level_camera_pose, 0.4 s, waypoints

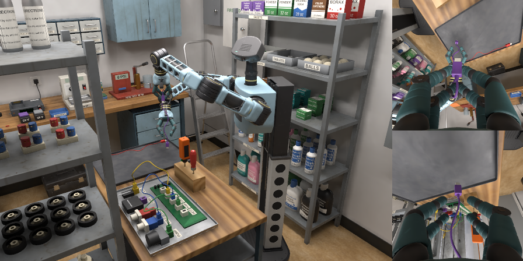R -182 732 1624, 5 77 -64, 100 1 9, 35, tips 19 -26 131, 19 25 130, -19 25 130, -19 -25 130. L -181 481 1549, -3 94 34, -100 0 -8, 10, tips 19 12 129, 19 -14 130, -19 -4 130, -19 5 130. Base. Camera 884, -1 40 91, 100 2 0
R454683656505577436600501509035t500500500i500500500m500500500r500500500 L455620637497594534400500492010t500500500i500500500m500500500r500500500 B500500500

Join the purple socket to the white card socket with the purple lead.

R455689655503582443600502509039t500499500i500503501m500503501r500497501 L455620637497594534400500492000t500470481i500545462m500542458r500460461
